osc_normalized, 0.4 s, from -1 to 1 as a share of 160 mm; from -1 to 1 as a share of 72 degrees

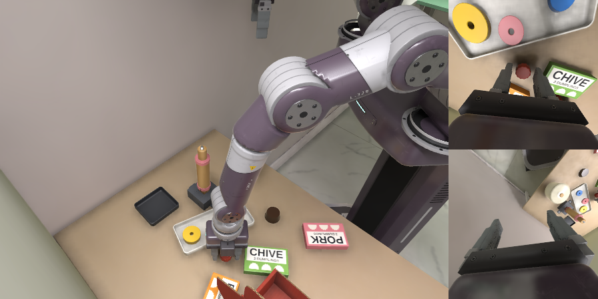R 333 -245 406, 0 0 -100, 0 100 0, 94. L 449 226 28, 0 0 -100, -100 3 0, 45. Base. Camera 488 588 783, -5 -69 -72, -100 6 1

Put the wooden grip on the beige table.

[0.000, 0.000, 0.000, 0.000, 0.000, 0.000, -1.00, 0.012, -0.041, 0.363, 0.002, -0.002, -0.156, 0.13, 0.000, 0.000, 0.000]
